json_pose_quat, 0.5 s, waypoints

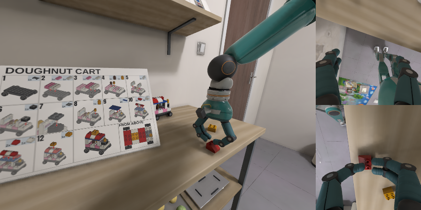R 261 -416 23, -1 0 -100, 98 -20 -1, 13, tips 0 -16 130, 12 14 130, -12 15 130. L 366 292 222, 1 1 -100, 0 -100 -1, 126, tips 0 75 145, 12 -74 147, -12 -74 147. Base. Head -46 15. Camera 170 -67 238, 67 -69 -27, -72 -70 0
{"right": {"position": [0.261, -0.416, 0.023], "rotation": [0.003, -0.773, -0.634, 0.001], "gripper": 0.013, "thumb": [0.000, -0.016, 0.130], "index": [0.012, 0.014, 0.130], "middle": [-0.012, 0.015, 0.130]}, "left": {"position": [0.366, 0.292, 0.222], "rotation": [0.003, -1.000, -0.002, -0.004], "gripper": 0.126, "thumb": [0.000, 0.075, 0.145], "index": [0.012, -0.074, 0.147], "middle": [-0.012, -0.074, 0.147]}, "base": [0.000, 0.000, 0.000], "head": [-0.801, 0.268]}

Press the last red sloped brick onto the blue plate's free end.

{"right": {"position": [0.261, -0.416, 0.021], "rotation": [0.002, -0.773, -0.634, 0.001], "gripper": 0.003, "thumb": [0.000, -0.011, 0.129], "index": [0.012, 0.009, 0.130], "middle": [-0.012, 0.010, 0.130]}, "head": [-0.799, 0.269]}
